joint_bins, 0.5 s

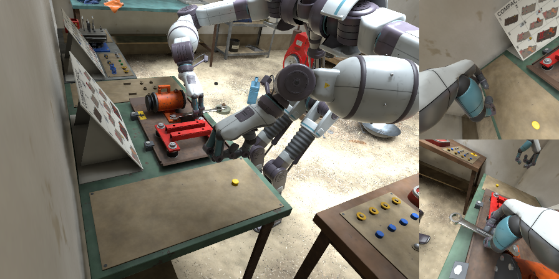R joints 86 51 -82 120 82 -51 -15, 521 -47 45, -13 2 -99, 18 98 0, 14, tips 20 38 153, 33 73 154, 9 74 154. L joints 91 82 -74 119 61 -54 40, 651 416 173, 0 0 -100, -100 9 0, 10, tips 24 -37 133, 26 -80 135, 9 -54 93. Torso joints 452. Base. Camera 978 857 608, -42 -70 -57, -89 44 12

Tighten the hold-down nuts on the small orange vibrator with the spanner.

128 128 128 128 128 128 128 1 128 128 128 128 128 128 128 128 128 128 128 128 128 128 128 128 22 128 128 128 128 128 128 128 128 128 128 128 128 128
